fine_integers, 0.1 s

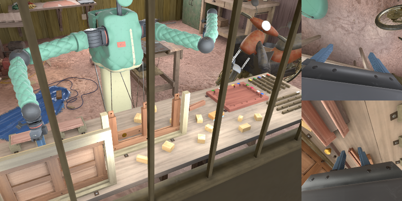R 759 -793 124, 13 1 -99, -94 32 -12, 38. L 247 766 284, 0 0 -100, 0 100 0, 110. Base. Camera 1906 -812 1038, -73 43 -54, 51 86 0
75889,-79263,12387,-17602,24588,-1035,3750,24708,76564,28392,-3,-31395,-2,11000,0,0,0

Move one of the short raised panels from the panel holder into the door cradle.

75592,-84638,12046,-19622,24258,-1199,3750,24678,76583,28369,0,-31399,11,11000,7,2,0
